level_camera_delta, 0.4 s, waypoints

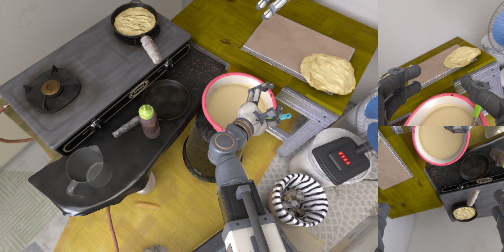R 217 294 435, -15 93 33, -84 6 -54, 126, tips 0 -75 146, 12 74 147, -12 74 147. L 255 560 355, 68 19 71, 58 46 -67, 50, tips 0 34 145, 12 -33 146, -12 -33 146. Camera 878, 2 90 43, 100 -2 0

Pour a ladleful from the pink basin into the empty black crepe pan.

R500500500 L561523484527486510501t500500500i500499500m500499500
